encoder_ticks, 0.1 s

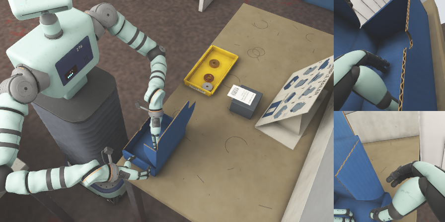R joints 39 69 -45 108 92 -33 74, 499 -175 1041, -4 84 -54, 98 -6 -17, 56, tips 13 4 104, 18 73 105, 3 73 105. L joints 42 28 -49 102 62 -75 33, 444 3 917, 2 -2 -100, -61 79 -3, 80, tips 13 7 103, 18 -88 105, 3 -82 106. Torso joints 328. Base. Camera 816 -519 2063, -29 48 -83, 85 52 0
2497,2830,1534,3275,3090,1675,2889,56,13,4,104,18,73,105,3,73,105,2524,2369,1488,3212,2757,1189,2419,80,13,7,103,18,-88,105,3,-82,106,328,0,0,2048

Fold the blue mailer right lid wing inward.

2485,2902,1532,3366,3138,1631,2843,60,12,3,104,18,76,105,3,75,105,2556,2388,1497,3252,2813,1129,2463,80,13,8,104,18,-90,105,3,-84,106,329,0,0,2048
